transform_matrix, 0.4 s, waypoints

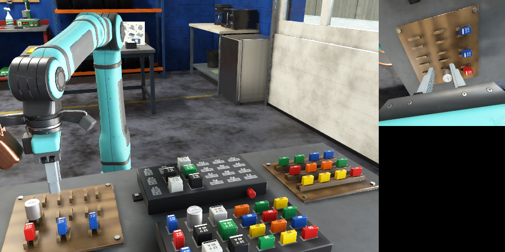R 595 -129 88, 0 1 -100, 100 7 0, 38. Camera 1283 1 460, -91 22 -36, 23 97 0
matrix: -0.074 0.997 0.000 0.595 0.997 0.074 0.008 -0.129 0.008 0.001 -1.000 0.088; gripper: 0.038

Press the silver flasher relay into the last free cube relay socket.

matrix: -0.074 0.997 0.001 0.605 0.997 0.074 0.001 -0.180 0.000 0.001 -1.000 0.044
